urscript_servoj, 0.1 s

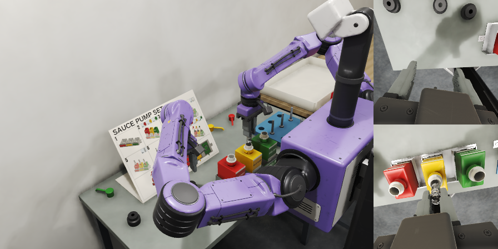R joints 128 29 68 117 -35 -89 105, 384 -49 197, 0 0 -100, -2 -100 0, 18. L joints 153 72 42 127 -33 -111 68, 387 290 219, 0 0 -100, -26 -97 0, 68. Torso joints 716. Base. Camera -245 817 925, 63 -56 -54, -69 -72 -7
servoj([2.2360, 0.5008, 1.1786, 2.0399, -0.6060, -1.5474, 1.8295]) # right
rq_move(206) # right
servoj([2.6697, 1.2587, 0.7276, 2.2089, -0.5801, -1.9345, 1.1850]) # left
rq_move(71) # left
set_torso([0.716])
set_base([0.000, 0.000, 0.0000])

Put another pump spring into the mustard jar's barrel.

servoj([2.2290, 0.4975, 1.1744, 2.0417, -0.6183, -1.5373, 1.8294]) # right
rq_move(219) # right
set_base([0.000, 0.000, -0.0003])
